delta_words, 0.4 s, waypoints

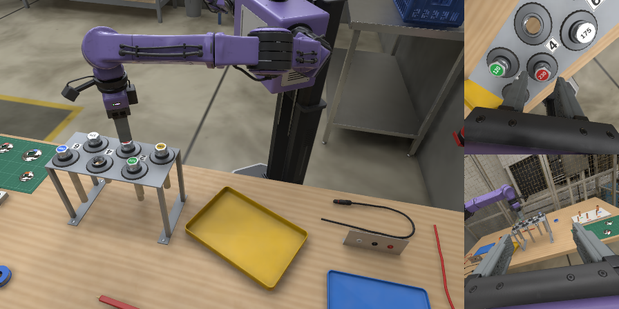R -351 339 1258, -18 7 -98, -97 18 19, 94. L -252 499 620, -1 100 0, -35 0 94, 43. Camera 780, 2 68 73, 100 -3 0

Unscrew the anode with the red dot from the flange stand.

R right 0 L left 2 down 37 cw 2
